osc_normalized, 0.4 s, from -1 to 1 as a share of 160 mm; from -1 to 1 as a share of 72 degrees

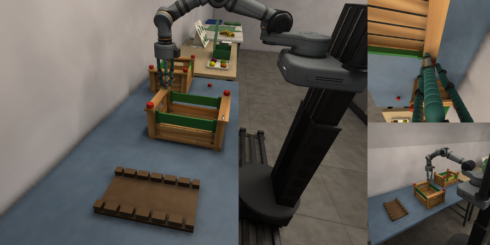R 682 91 961, -1 0 -100, 65 76 0, 40. Base. Camera 396 977 1361, 17 -81 -56, -97 -23 3

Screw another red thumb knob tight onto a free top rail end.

[-0.001, 0.003, 0.004, -0.006, -0.001, 0.261, 0.38, 0.000, 0.000, 0.000]
